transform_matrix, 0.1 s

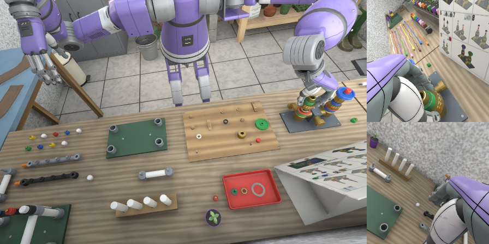R 295 -437 317, 0 0 -100, 100 0 0, 96, tips 15 -12 123, 21 106 124, 4 106 125, -13 107 122. L 487 337 171, 1 0 -100, -11 -99 0, 35, tips 15 -23 124, 23 -72 125, 7 -74 125, -10 -43 56. Base. Camera 791 -78 663, -53 -1 -85, 14 99 -9
right matrix: 0.000 1.000 -0.001 0.295 1.000 0.000 0.004 -0.437 0.004 -0.001 -1.000 0.317; gripper: 0.096; thumb: 0.015 -0.012 0.123; index: 0.021 0.106 0.124; middle: 0.004 0.106 0.125; ring: -0.013 0.107 0.122
left matrix: 0.994 -0.107 0.006 0.487 -0.106 -0.994 -0.005 0.337 0.007 0.004 -1.000 0.171; gripper: 0.035; thumb: 0.015 -0.023 0.124; index: 0.023 -0.072 0.125; middle: 0.007 -0.074 0.125; ring: -0.010 -0.043 0.056
base: 0.000 0.000 0.000

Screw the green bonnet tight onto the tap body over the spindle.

left matrix: 0.925 0.381 -0.004 0.472 0.381 -0.925 0.002 0.364 -0.003 -0.004 -1.000 0.205; gripper: 0.021; thumb: 0.016 -0.038 0.121; index: 0.022 -0.065 0.124; middle: 0.006 -0.066 0.123; ring: -0.010 -0.042 0.056
